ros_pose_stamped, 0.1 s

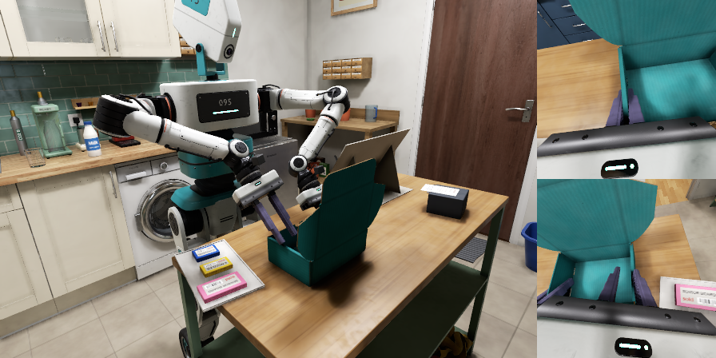R 566 -81 106, 62 16 -76, -7 -96 -26, 30. L 562 138 27, 70 5 -71, 7 -100 0, 9. Base. Camera 1119 -525 504, -77 55 -32, 59 80 -4
right_pose: {position: {x: 0.5659, y: -0.0810, z: 0.1057}, orientation: {x: -0.936, y: 0.078, z: -0.325, w: 0.111}}
right_gripper: {position: 0.0301}
left_pose: {position: {x: 0.5616, y: 0.1379, z: 0.0269}, orientation: {x: -0.924, y: -0.032, z: -0.382, w: 0.015}}
left_gripper: {position: 0.0086}
base: {forward: 0.0000, left: 0.0000, turn_left: 0.000}

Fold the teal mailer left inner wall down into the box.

right_pose: {position: {x: 0.5682, y: -0.0591, z: 0.1159}, orientation: {x: -0.926, y: 0.185, z: -0.270, w: 0.191}}
left_pose: {position: {x: 0.5617, y: 0.1400, z: 0.0270}, orientation: {x: -0.924, y: -0.033, z: -0.382, w: 0.013}}
left_gripper: {position: 0.0000}
base: {forward: 0.0002, left: -0.0001, turn_left: 0.000}
